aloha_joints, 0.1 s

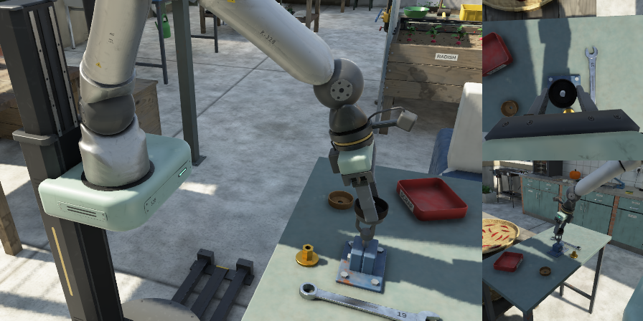R joints 35 30 37 106 -29 32 14, 605 -44 143, 34 2 -94, 6 -100 0, 54. Torso joints 484. Camera 625 -705 576, -32 82 -48, 93 36 -2
[0.609, 0.521, 0.653, 1.850, -0.499, 0.565, 0.244, 0.49, 0.484]

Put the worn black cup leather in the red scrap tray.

[0.626, 0.501, 0.675, 1.834, -0.472, 0.601, 0.222, 0.46, 0.484]
